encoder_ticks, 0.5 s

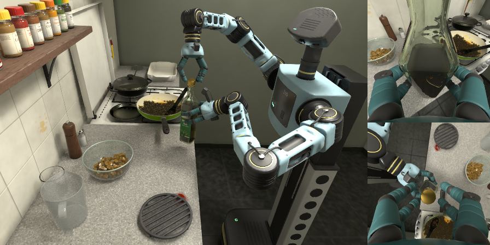R joints 134 18 -111 69 -35 87 -141, 487 -21 360, -3 34 -94, 99 15 2, 44, tips 19 -30 131, 19 30 131, -19 27 131, -19 -27 131. L joints 73 35 -78 130 -154 73 -23, 487 -26 196, 76 -43 -49, -50 -87 0, 54, tips 19 35 130, 19 -35 131, -19 -35 131, -19 35 131. Torso joints 710. Camera 546 878 713, -3 -85 -53, -100 1 4
3573,2255,780,2837,1649,3034,440,44,19,-30,131,19,30,131,-19,27,131,-19,-27,131,2884,2445,1161,3527,300,2876,1782,54,19,35,130,19,-35,131,-19,-35,131,-19,35,131,710

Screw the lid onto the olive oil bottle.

3575,2110,775,2729,1539,3183,249,44,19,-30,131,19,30,131,-19,30,131,-19,-29,131,2884,2446,1163,3530,302,2876,1782,39,19,2,120,19,15,106,-19,15,106,-19,-14,108,710
